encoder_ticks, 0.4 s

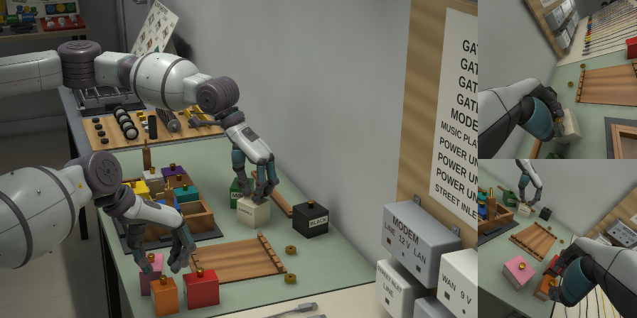R joints 135 91 -103 131 65 -62 45, 590 -410 960, 0 0 -100, 100 2 0, 32, tips 22 32 153, 34 84 155, 9 84 155. L joints 122 17 -93 71 91 -50 0, 888 -122 936, 0 1 -100, -59 81 1, 13, tips 21 -42 154, 34 -74 155, 9 -76 155. Torso joints 376. Base. Camera 363 -1605 1708, 29 87 -40, 95 -32 -2
3584,3080,877,3536,2787,1337,2559,32,22,32,153,34,84,155,9,84,155,3436,2244,985,2861,3088,1474,2051,13,21,-42,154,34,-74,155,9,-76,155,376,0,0,2048

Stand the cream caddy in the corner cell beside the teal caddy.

3584,3080,877,3535,2787,1338,2559,32,22,32,153,33,84,155,9,84,155,3430,2245,987,2859,3090,1477,2043,0,21,-45,153,34,-67,155,9,-70,155,376,0,0,2048
